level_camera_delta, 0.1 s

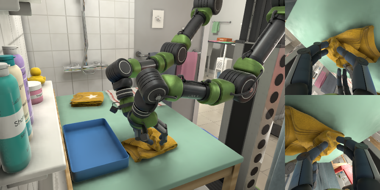R 16 379 684, 47 85 21, 14 -31 94, 21, tips 0 -20 145, 12 18 146, -12 18 146. L 56 379 591, 41 86 31, -91 38 14, 20, tips 0 19 145, 12 -18 146, -12 -18 146. Base. Camera 1238, 1 34 94, 100 -3 0

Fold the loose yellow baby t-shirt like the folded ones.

R496501498497500503508t500497501i500504501m500505500 L496500497497500503508t500503501i500496500m500496500 B500500500
